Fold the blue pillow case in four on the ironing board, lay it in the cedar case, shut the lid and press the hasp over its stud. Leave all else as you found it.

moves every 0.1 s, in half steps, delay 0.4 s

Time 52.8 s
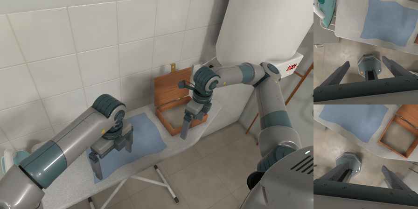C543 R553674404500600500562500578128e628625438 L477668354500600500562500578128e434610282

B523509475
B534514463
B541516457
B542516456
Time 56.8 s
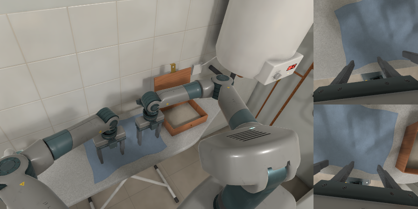C543 R508719419500600500586500550090e588648444 L466719391500600500586500550090e414642325

hold
R499496494 L499496497
L501496496
L501496496
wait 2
R498516496 L498516496
R498536496 L499536494500498500500
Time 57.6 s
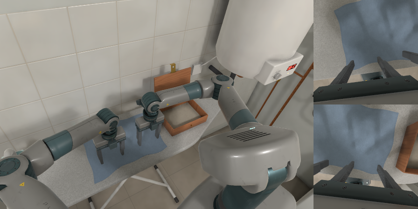C543 R508719418500600500586500550090e588648444 L466720391500600500586500550090e414642325

R498556496500498500500 L497556493
R497564498 L499564494
R498560496 L498558496
R499546497 L499548497
R499528497 L499530497
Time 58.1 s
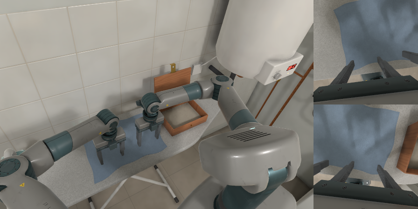C543 R507722418500600500586500550090e588649444 L465721391500600500586500551090e414643324

R501514498
hold
hold
R508504484500502500500 L507502486500502500500
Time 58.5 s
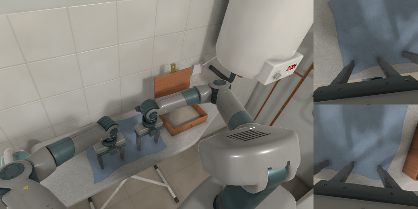C543 R507731418500600499586500551090e587654443 L465731391500600500586500551090e414649324

R517502470500506500500 L516502472500506500500
R527502451500506500500 L524502456
R535502439500506500500e508504498 L531502446500506500500
R539502433 L532502440
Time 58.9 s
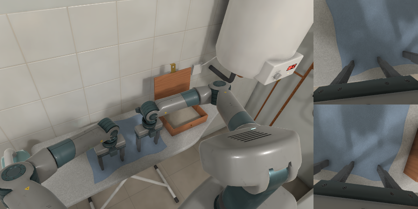C543 R507732418500600500586500551090e587655443 L465733391500600500586500551090e414650324

R539502433 L533502438
R536504438498502499500 L530502443498502499500
R532504444 L527502451
R524502460 L519502464
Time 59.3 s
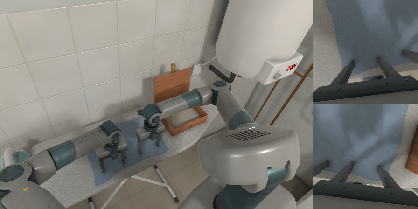C543 R510732413500600501587500549090e589656443 L468733386500600501587500549090e413650323

hold
hold
hold
hold
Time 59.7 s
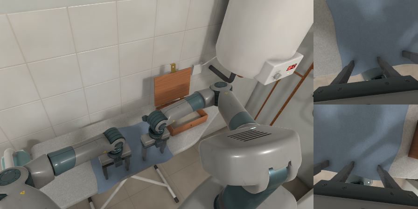C543 R515732404499600501588500548090e590656443 L473733378500600501588500548090e412651320

hold
R501482503 L503482495
R496462514500500500493 L507460497498500499493
R483442544 L516440505500498500500
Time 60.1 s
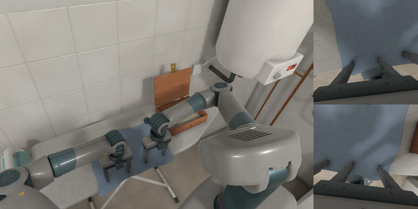C543 R517732402500600500588500548090e590657442 L474733376500600501588500547090e412651320

R474434572500498500486 L526434512500498500491
R467438598 L542440520
R466448614500498500490 L557450530500498500490
R466460624500498500500 L575462542499498502500
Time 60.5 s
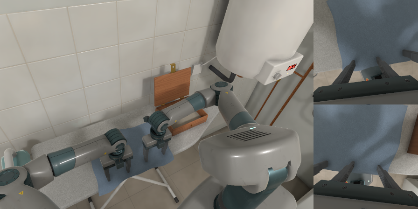C543 R516730403500600500588500548083e590656443 L474730376500600500588500547083e412650320

R471470624500498500492 L591470550499498502492
R477478619 L606480557500498500500
R485486607502498501496 L614486563500498500496
R493494591502498501500 L619494566
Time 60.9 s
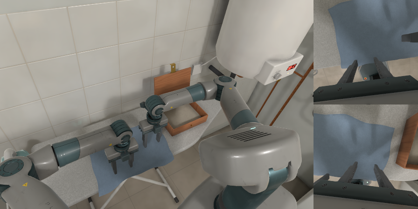C543 R511721418500600500587500549064e592649444 L481721380500600500587500548064e415645325

R500498577 L622498566500498500500
R507502562502498501500 L622502566
R514504552 L622504566503498499500
R519508541502498501500 L618508565503498499500
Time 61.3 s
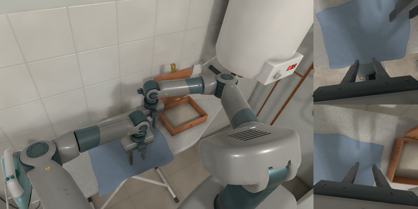C543 R508718437500600499587500550052e592646444 L497718389499600499587501550052e427643339

R521510533 L612510562
R522510524e517498499 L599510553
R520510518 L581508544
L553506528
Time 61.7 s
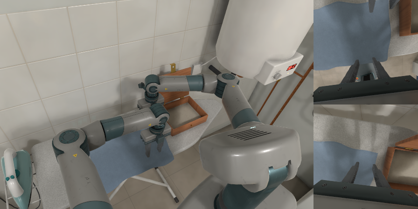C543 R509718447500600499586501550052e593645445 L516718401499600499586501550052e445644352

R508502503 L527502513503498499500
L509500504
hold
hold
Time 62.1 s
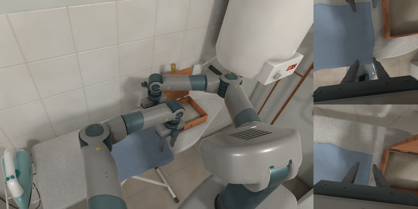C543 R512720452499600499586501551052e596645444 L531720409499600499586501551052e462645360

hold
R500516500 L499516497
R499534502 L498534496
R499554502 L496554495
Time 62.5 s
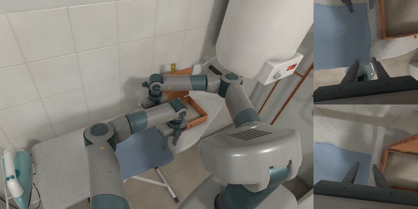C543 R513721452499600500586501551052e597645444 L533720411499600500586501551052e465646361

R499562502 L496562495
R499556502 L498558496
R498546499 L498546496
R496528495 L496528495
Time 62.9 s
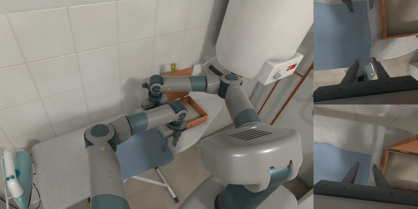C543 R513723452499600500586501551052e597646444 L534722411499600500586501551052e466647361

R493512493 L493512493
R489508491 L489506491
R488508490500498500492 L486506488500500500492
R484508487 L483506489
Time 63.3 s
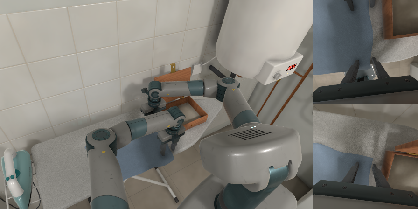C543 R512732453499600499586501551052e596651444 L533733410499600500586501552052e466652360

R488508490499500497490 L483506489500500500488
R484508487 L485506490
R488508490498500499493 L487506491500500500490
R487508487500500500500 L483506489
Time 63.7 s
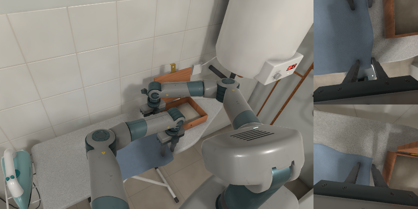C543 R511732453499600500586501551043e595651443 L532733410499600500586501551043e465653360

R487508487500500500492 L485506490498500499493
R485508486 L483506489
R486508488 L485506490500500500500
R488508490498500499493 L487506491500500500493
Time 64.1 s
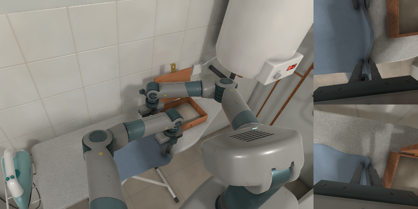C543 R509732452499600500586501551025e593652444 L530733409499600500586501551024e463653359

hold
hold
R499508494
R499508494500498500500 L493506496499500502497
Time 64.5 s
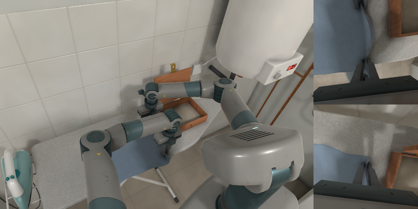C543 R507732450499600500586501551009e592652444 L529733408499600500586501551010e461653359

hold
R499506494500500500495 L496504495
hold
R499506494
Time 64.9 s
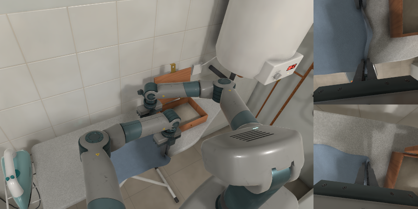C543 R507732450499600500586501551008e591652444 L528733407499600500586501551005e460653358

L496504495500500500500
hold
R499506494500498500490
hold
hold
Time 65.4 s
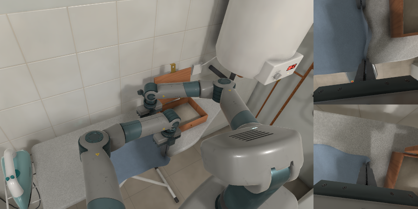C543 R507732450499600500586501551003e591652444 L528733407499600500586501551005e460653358

R499506494498500499500
hold
hold
hold
hold
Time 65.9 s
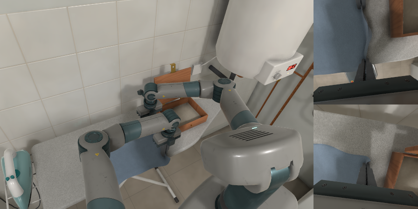C543 R507732450499600500586501551002e591652444 L528733407500600500586500551004e460653358

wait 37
R496502492 L493500493
R490494489 L487492491
R478480483 L477478485
R466460475 L465458477500500500495
R466452475 L466454475
L476464482
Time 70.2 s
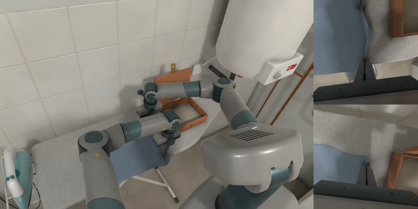C543 R507732450499600500586501551002e591652444 L528733407500600500586500551004e460653358

R488480490
hold
hold
hold
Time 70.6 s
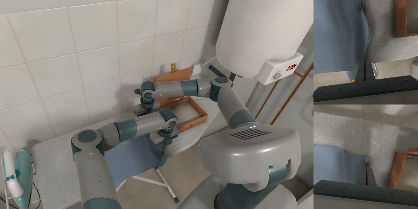C543 R503728448499600499586501551002e587650444 L523728405500600500586500551003e455650357

hold
hold
hold
hold
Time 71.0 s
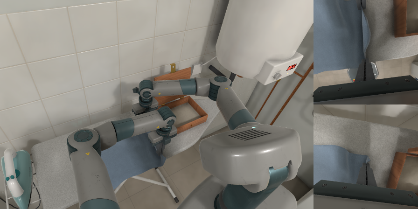C543 R501726447499600499586501551002e586649444 L522726404499600500586501551003e453648356

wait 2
R489478491 L489478491
R478454483 L476456482
R460424474502500497500 L460426474501500498500
R448406466504500493500 L445408467503500495500
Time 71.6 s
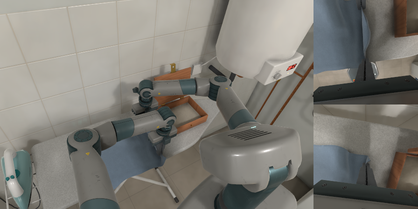C543 R501726447499600499586501551002e586649444 L522726404499600500586501551003e453648356

R437396461505500492500 L435396460504500491500
R430392457507500490500 L426394456505500489500
R424400452509500487500 L416400450506500487500
R417414448510500485500 L408414444507500486500
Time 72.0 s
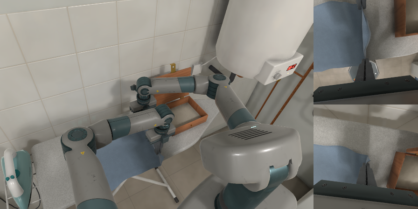C543 R498719444500600500586500551002e584647444 L518719402500600500586500551003e450645355

R409446442511500483500 L397446437508500484500
R403480441511500483500e354476452 L390480435508500484500
R401518440510500485500e357496444 L391520433508500484500
R403546441509500487500 L394546435509500487500
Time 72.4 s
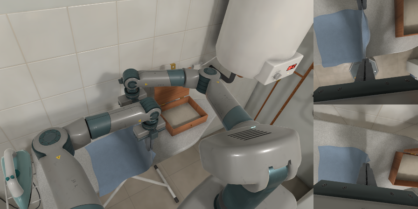C543 R487703438506600503586494551002e570639443 L507703395506600504586493551003e435637346

R407566441508500488500 L399568439508500488500
R410578443507500490500 L404578442507500490500
R414586446508500491500 L409586442504500491500
R414590446507498493500 L410590443505500492500
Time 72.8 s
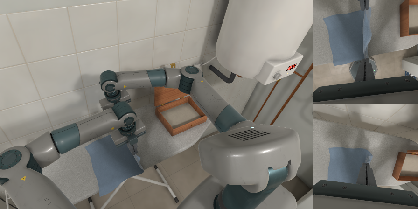C543 R471701429515599508585483550002e548634437 L489700385515599509585483550003e416637329

R417592448 L415592447
R422588451 L420588450
R434576459 L432576458
R447560468501500503511 L445560467500498500511
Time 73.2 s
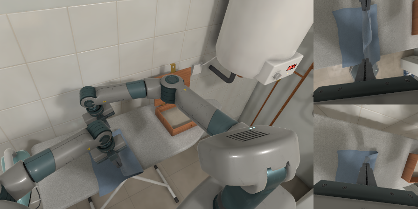C543 R457713421521597511583476549002e529639426 L474713376521597512584476550003e404647309

R465536477 L463538476
R477518485501500503513 L475520484500500500512
R483506486 L480506487
R481500485 L480500487
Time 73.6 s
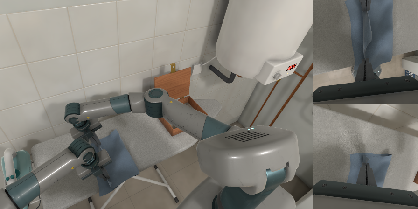C543 R444727413523596513583473550002e514647413 L461726369523596513583474549004e399655292

R478498483 L477496485
R474494481 L473494482
R475488484 L475488484
R478482486 L478484486
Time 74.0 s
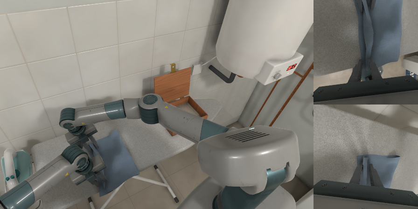C543 R440730410522597513583474550026e509650406 L457730366523596513583473549026e398657285

R488484490 L487486491
L496490495
hold
hold
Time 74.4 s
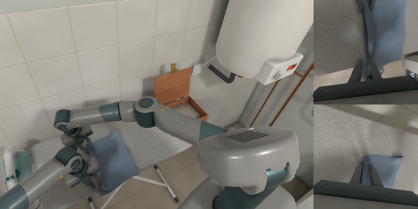C543 R435730408522597513583474550026e505650401 L452729363523596514583473549026e396656281

hold
hold
hold
R504496501
R508496503 L504498501
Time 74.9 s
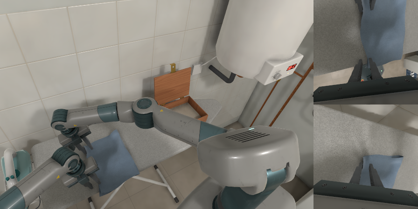C543 R434728407522597513583474550026e503649399 L451728363523596513583474549026e396655279

hold
R506498502
L504498501
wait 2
R514474504 L499482497
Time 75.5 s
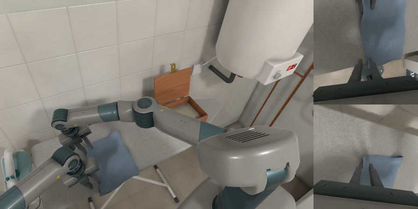C543 R434728407522597513583474550026e504649400 L451728363523596513583474549026e396655279

R525450509500502500500 L494466494499498502500
R539438516499514504500 L493458493498486499500e492472487
R551440521499526509503 L494460491498474496503
R563450525496536514500 L497466491496464495500
R573458527495542516507 L498472489497458493507
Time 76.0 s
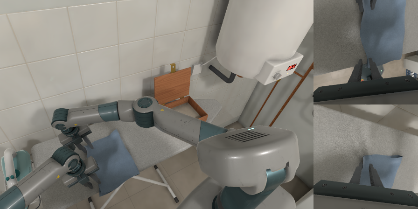C543 R435727408522597513583474550026e504648400 L451727362523596513583473549026e396655279

R582466525495546516500 L499476490497456493500
R588472522495546516506 L499478490497456493506
R592476517496546517500 L501482491496456492500
R596480515496546517507 L504484491496456492506
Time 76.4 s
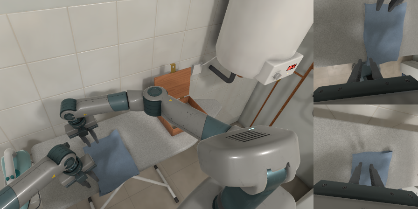C543 R442718411519598510590479538036e512644411 L449721361523596515575473560037e395651277

R598486507495546516500 L504490491496454492500
R597490502495546516506 L507492490497454493507
R595494493495546516500 L507496490497454493500
R594496485495546516507 L507498493497456493506
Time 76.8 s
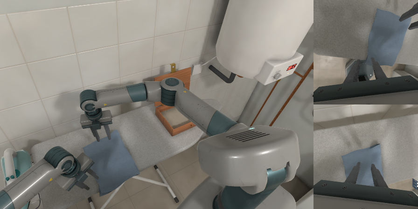C543 R455714414511599504598488515049e529643426 L449718360522596519557471577049e394650273

R589500474495548516500 L509500494496456492500
R584504467495546516506 L509502494496456492507
R577506460495546516500 L511504495496454492500
R571510451495546516507 L512508493497454493506e503508499
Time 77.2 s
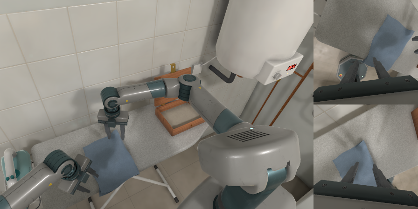C543 R470712415502600500599498490062e548644436 L450717358521595523535471589062e394651270

R562512442495546516500 L515510495497456493500
R554514435495546516505 L514510497497456493506
R546518430495546516500 L516512498497456493500
R538520424495546516500 L517514499496454492500
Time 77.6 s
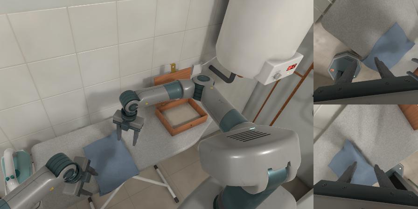C543 R483713410493600499593506465075e565648441 L451718358519595525511473596075e394653268

R526524421495546516500 L518516502496454492500
R517526420496546517500 L519516503497456493500
R505530420496546517500 L520516506497456493500
R497530421496544517500 L522516507497456493500
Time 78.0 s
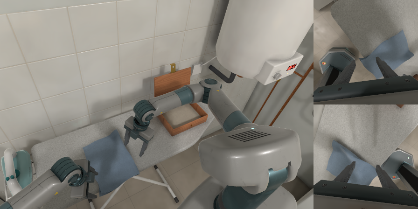C543 R491716400484599499581513443080e575653442 L453720357516595528486474596080e394655268

R490530429495540516500 L519514508497460493500
R487526444497534512500 L517512507499466494500
R489518462497524508500 L514508504498478496500
hold
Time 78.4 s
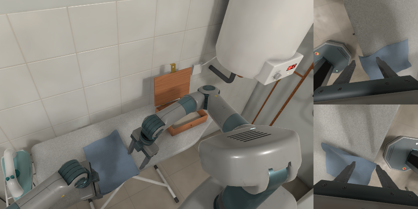C543 R493720388475597503563518424080e576661440 L456723358512595529462477590080e395659271

hold
R502500497
hold
hold
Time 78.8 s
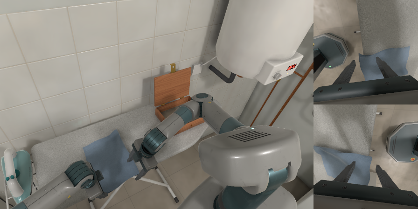C543 R491724379470595506547520414080e570670436 L458725359510595530446480582080e397663274

hold
hold
R501500498
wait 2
R504506501507502504500 L499506504507498504500
R509512504512502508500 L500512512512496508500
R512520508517504511500 L498522518518494512500
R508526513522506514506 L496526524523494513519
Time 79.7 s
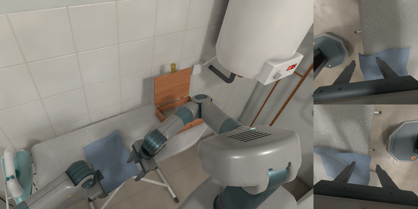C543 R491725379469595506546520413080e569671436 L458725359510595530445480581080e397663274

R503532521528508516500 L491538532528492516500
R494534532530510517509 L484544539530492517540e518550488
R484528539523508515500 L479538546525494514526
R479518543 L476526547516496508507
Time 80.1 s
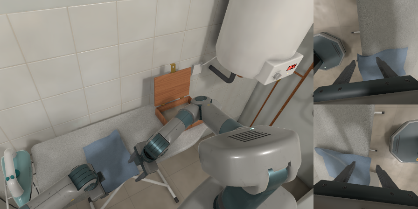C543 R492727380466593512544527414080e570673435 L458727361505593536445473579080e398666274

R485508531507502504500 L485510531
R494500513 L499498509
R502494494 L512490489
R507490483500500500487 L521484475500500500478
